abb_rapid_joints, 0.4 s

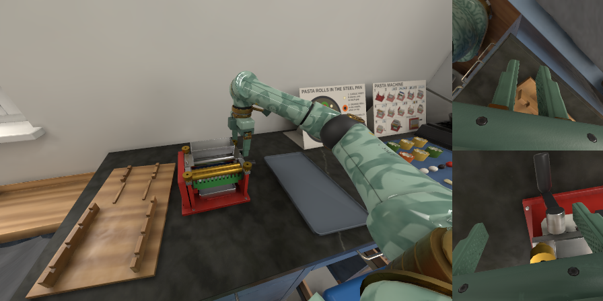R joints 97 48 -73 81 135 -132 3, 559 -329 1040, 0 1 -100, -98 21 0, 98. L joints 126 74 -102 122 146 -122 16, 389 342 1060, 0 1 -100, 97 26 0, 22. Torso joints 296. Base. Head -29 34. Camera 160 -44 1349, 72 -41 -57, -49 -87 0
T_ROB_R: MoveAbsJ [96.9,47.8,-72.8,80.8,134.9,-132.4,2.9], vmax, fine, tool0;
T_ROB_R: g_MoveTo 97.9;
T_ROB_L: MoveAbsJ [126.3,74.1,-102.1,122.3,145.9,-122.2,15.7], vmax, fine, tool0;
T_ROB_L: g_MoveTo 21.5;
Set_torso [295.5];
Set_base [0.0,0.0,0.0];
Set_head [-29.5,34.4];

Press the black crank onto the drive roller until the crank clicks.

T_ROB_R: MoveAbsJ [104.1,52.0,-75.7,81.5,143.7,-138.6,5.1], vmax, fine, tool0;
T_ROB_L: MoveAbsJ [126.4,74.0,-102.1,122.4,146.0,-122.2,15.8], vmax, fine, tool0;
Set_base [0.0,-0.1,0.0];
Set_head [-29.4,34.4];
